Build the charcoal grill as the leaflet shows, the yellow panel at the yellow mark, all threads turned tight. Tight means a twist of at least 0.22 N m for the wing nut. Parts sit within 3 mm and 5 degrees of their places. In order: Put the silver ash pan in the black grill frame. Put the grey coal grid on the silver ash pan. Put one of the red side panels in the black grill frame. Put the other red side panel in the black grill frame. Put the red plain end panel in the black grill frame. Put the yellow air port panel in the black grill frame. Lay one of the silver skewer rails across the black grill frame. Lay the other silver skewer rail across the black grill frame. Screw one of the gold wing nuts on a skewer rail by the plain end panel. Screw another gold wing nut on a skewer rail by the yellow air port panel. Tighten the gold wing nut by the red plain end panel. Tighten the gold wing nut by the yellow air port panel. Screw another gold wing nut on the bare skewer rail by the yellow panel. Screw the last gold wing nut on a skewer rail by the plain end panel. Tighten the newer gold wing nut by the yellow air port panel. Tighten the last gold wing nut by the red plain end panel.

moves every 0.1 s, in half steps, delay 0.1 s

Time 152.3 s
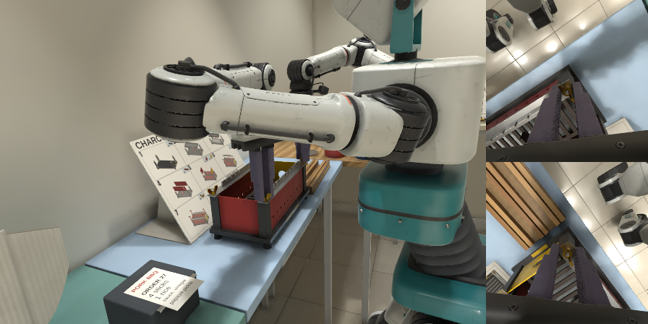C516 R540572496500600500531500405034e599496542 L506572427499600500421500438018e478508357

hold
hold
hold
hold
R500476500 L500476500
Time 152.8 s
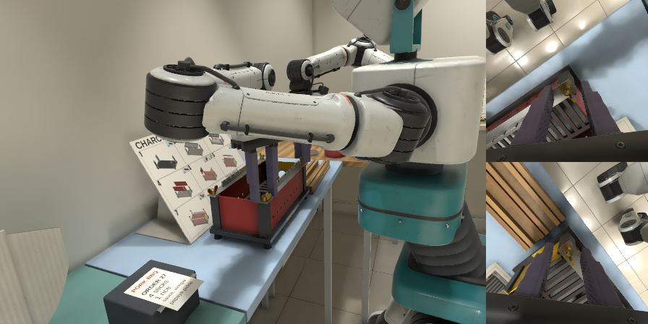C516 R540572496500600500529500404041e599496542 L506572427499600500420500440041e478508357

R500454504 L496454497
R503452530 L477452480
R504458560 L453458462
R504464578 L439464451
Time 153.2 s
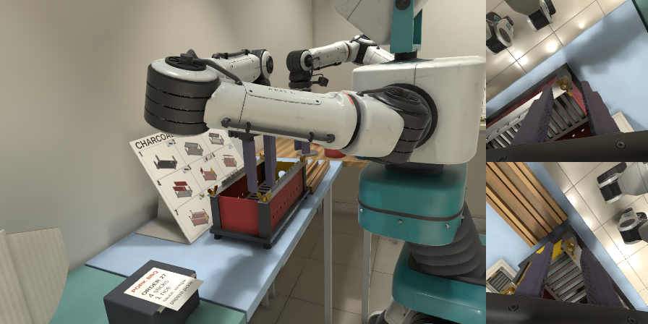C516 R540565499500600500529500404041e602494542 L503565425499600500420500440041e479506354

R504470584e540504510 L435470447e521508437
R504474584e535504508 L434474445e524508442
R504476580e527506505 L438476448
R504482565 L452480459
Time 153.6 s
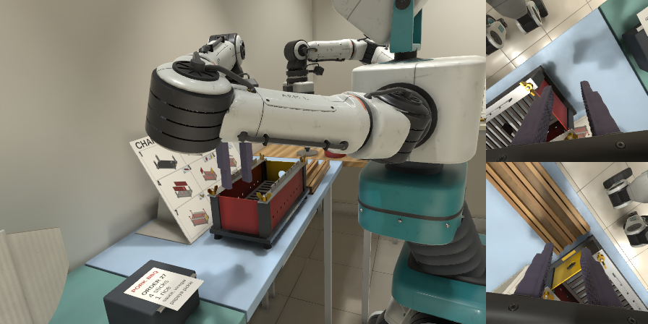C516 R541558517500600499529499404041e611495544 L489558413500600501420500440041e484508340

R503486545 L467486472
R502494523 L482494486
L494498496
hold
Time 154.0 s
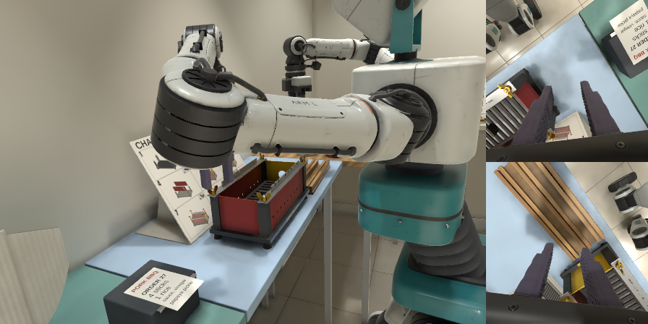C516 R542554527500600500529500404041e614497545 L482554406500600500420500440041e486510335

hold
hold
hold
hold
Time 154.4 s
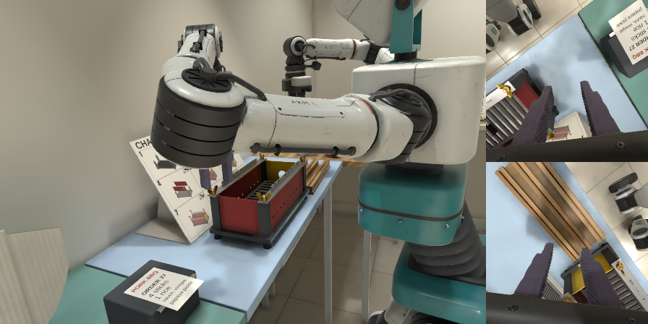C516 R542555527500600500529500404041e614496545 L482554407500600500420500440041e486510335

hold
hold
hold
hold
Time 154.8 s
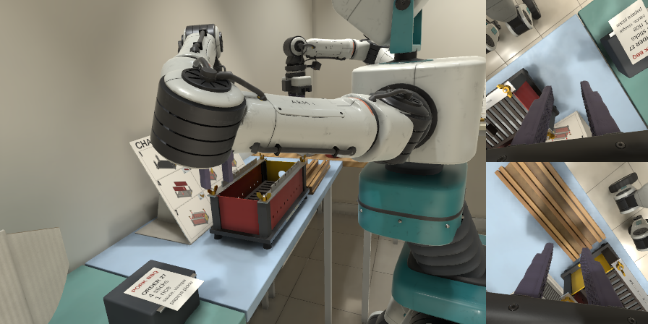C516 R542555527500600500529500404041e614496545 L482554407499600500420500440041e486510335

hold
hold
hold
hold
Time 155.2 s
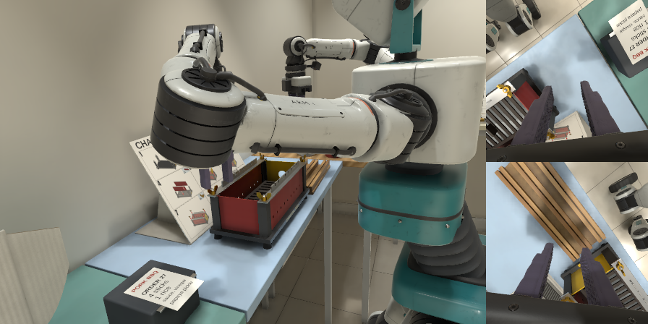C516 R542555527500600500529500404041e614496545 L482554407499600500420500440041e486510335

done
